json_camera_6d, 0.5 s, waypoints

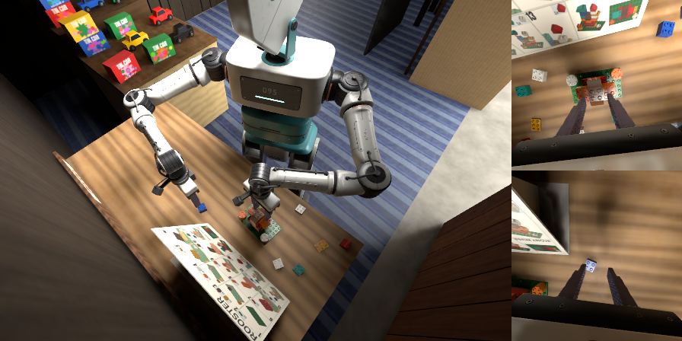R -249 113 959, 4 54 84, -68 -60 42, 51. L 24 155 910, 4 54 84, -68 -60 42, 52. Base. Camera 938, -4 -54 -84
{"right": {"position": [-0.249, 0.113, 0.959], "rotation": [-0.733, 0.589, -0.340, -0.679, -0.601, 0.421], "gripper": 0.051}, "left": {"position": [0.024, 0.155, 0.910], "rotation": [-0.731, 0.591, -0.341, -0.681, -0.601, 0.420], "gripper": 0.052}, "base": [0.000, 0.000, 0.000]}

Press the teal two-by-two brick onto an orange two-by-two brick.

{"right": {"position": [-0.249, 0.112, 0.959], "rotation": [-0.727, 0.592, -0.347, -0.685, -0.597, 0.417], "gripper": 0.051}, "left": {"position": [0.027, 0.145, 0.885], "rotation": [-0.732, 0.590, -0.341, -0.680, -0.600, 0.422], "gripper": 0.051}, "base": [0.000, 0.000, 0.000]}
